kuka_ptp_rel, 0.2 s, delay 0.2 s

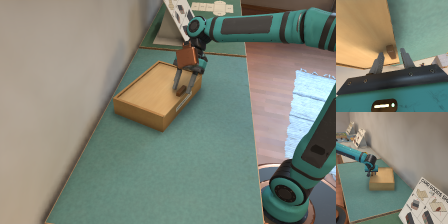R joints 30 -9 117 37 83 -110, 525 -110 84, 19 58 -79, -95 31 0, 45. Camera 408 764 684, 15 -76 -63, -98 -20 1

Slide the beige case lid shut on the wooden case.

PTP_REL {A1 1.22, A2 -0.18, A3 -2.78, A4 -0.34, A5 3.08, A6 0.83}
GRIP(45.2)
